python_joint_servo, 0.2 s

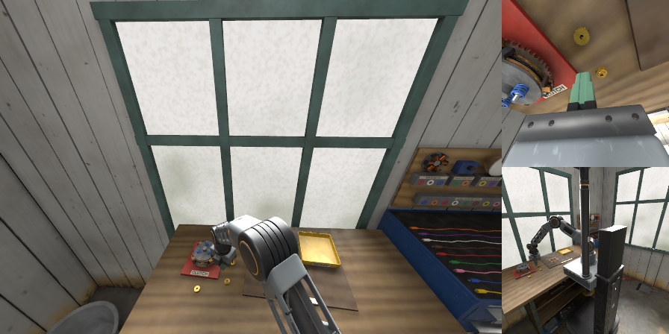R joints -35 46 89 2 45 -120, 476 302 67, -2 2 -100, -45 -89 -1, 0. Torso joints 574. Base. Camera 31 170 771, 89 3 -46, 4 -100 0
arm.servo_j([-0.617, 0.810, 1.546, 0.039, 0.791, -2.086])
arm.gripper.move(0.000)
torso.move(0.574)
base.move(0.000, 0.000, 0.000)

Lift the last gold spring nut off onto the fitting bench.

arm.servo_j([-0.587, 0.813, 1.614, 0.129, 0.759, -2.184])
arm.gripper.move(0.032)
